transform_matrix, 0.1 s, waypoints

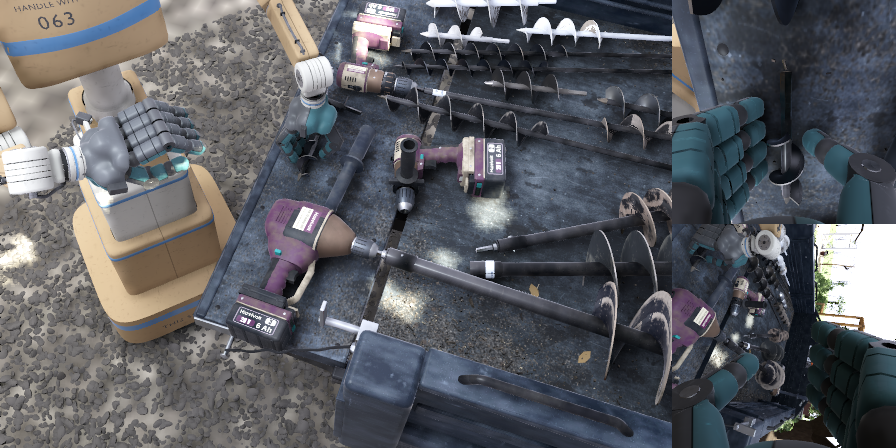R 486 65 481, 1 95 -32, -2 32 95, 60, tips 0 -44 180, 43 41 184, 14 41 184, -14 41 184, -43 41 184. L 289 428 28, 3 -5 -100, 71 71 -1, 43, tips 0 36 180, 43 -33 183, 14 -33 183, -14 -33 183, -43 -33 183. Camera 1325 -66 1581, -44 25 -86, 45 89 2
right matrix: -1.000 -0.017 0.005 0.486 0.000 0.317 0.948 0.065 -0.018 0.948 -0.317 0.481; gripper: 0.060; thumb: 0.000 -0.044 0.180; index: 0.043 0.041 0.184; middle: 0.014 0.041 0.184; ring: -0.014 0.041 0.184; little: -0.043 0.041 0.184
left matrix: -0.706 0.708 0.032 0.289 0.706 0.706 -0.045 0.428 -0.055 -0.009 -0.998 0.028; gripper: 0.043; thumb: 0.000 0.036 0.180; index: 0.043 -0.033 0.183; middle: 0.014 -0.033 0.183; ring: -0.014 -0.033 0.183; little: -0.043 -0.033 0.183

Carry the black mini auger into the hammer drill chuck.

right matrix: -1.000 -0.017 0.005 0.486 -0.001 0.318 0.948 0.066 -0.018 0.948 -0.318 0.480; gripper: 0.061; index: 0.043 0.042 0.184; ring: -0.014 0.042 0.184
left matrix: -0.705 0.708 0.041 0.288 0.707 0.706 -0.046 0.429 -0.061 -0.004 -0.998 0.027; gripper: 0.037; thumb: 0.000 0.032 0.180; index: 0.043 -0.029 0.183; middle: 0.014 -0.029 0.183; ring: -0.014 -0.029 0.183; little: -0.043 -0.029 0.183
